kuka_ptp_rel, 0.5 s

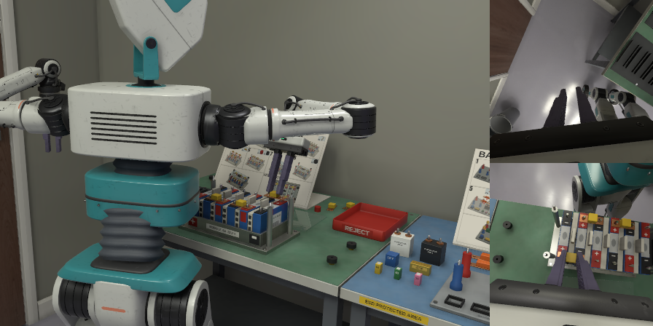R joints 105 75 -104 118 -65 98 66, 285 -310 959, -38 16 -91, 38 92 0, 23. L joints 123 95 -100 122 -80 110 47, 300 431 1028, 0 0 -100, 30 -95 0, 22. Torso joints 360. Base. Camera -1157 -537 1399, 95 21 -24, 22 -97 3

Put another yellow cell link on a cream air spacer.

R: PTP_REL {A1 -0.78, A2 -0.27, A3 -0.33, A4 -0.23, A5 -0.51, A6 -0.73, A7 -0.31}
R: GRIP(37.9)
